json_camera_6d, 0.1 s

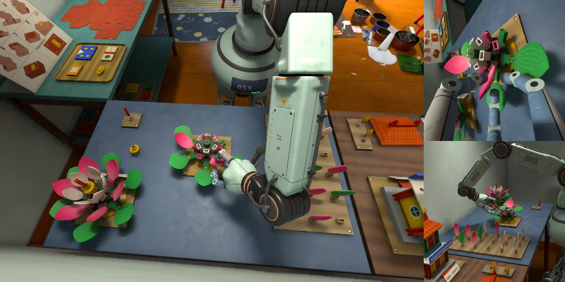R 25 72 605, -45 -19 87, 28 90 34, 25, tips 0 -21 147, 17 10 146, -18 10 147. Base. Camera 652, -1 -51 -86
{"arm": {"position": [0.025, 0.072, 0.605], "rotation": [0.846, -0.396, 0.356, 0.279, 0.899, 0.337], "gripper": 0.025, "thumb": [0.000, -0.021, 0.147], "index": [0.017, 0.010, 0.146], "middle": [-0.018, 0.010, 0.147]}, "base": [0.000, 0.000, 0.000]}

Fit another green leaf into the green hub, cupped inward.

{"arm": {"position": [0.033, 0.072, 0.585], "rotation": [0.846, -0.396, 0.356, 0.279, 0.899, 0.337], "gripper": 0.025, "thumb": [0.000, -0.021, 0.147], "index": [0.018, 0.010, 0.147], "middle": [-0.018, 0.011, 0.147]}, "base": [0.000, 0.000, 0.000]}
